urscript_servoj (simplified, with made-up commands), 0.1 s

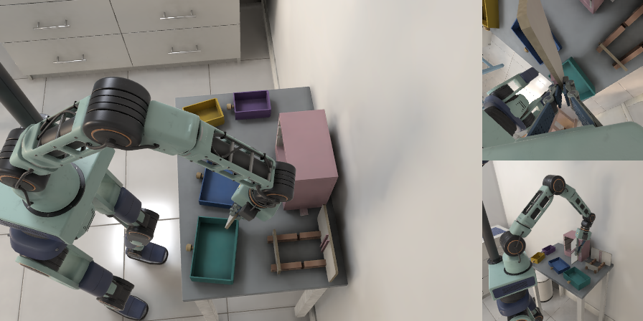R joints -6 41 5 95 2 62 -67, 460 96 968, -32 3 -95, 92 -23 -32, 5. Torso joints 438. Base. Camera 591 -283 2073, -13 42 -90, 96 28 -1
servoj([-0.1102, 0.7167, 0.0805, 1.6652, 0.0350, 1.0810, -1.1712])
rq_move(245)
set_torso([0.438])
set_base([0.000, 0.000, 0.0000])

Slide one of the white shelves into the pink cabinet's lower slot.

servoj([-0.0368, 0.7091, 0.1286, 1.7378, 0.1622, 1.0332, -1.1827])
rq_move(255)
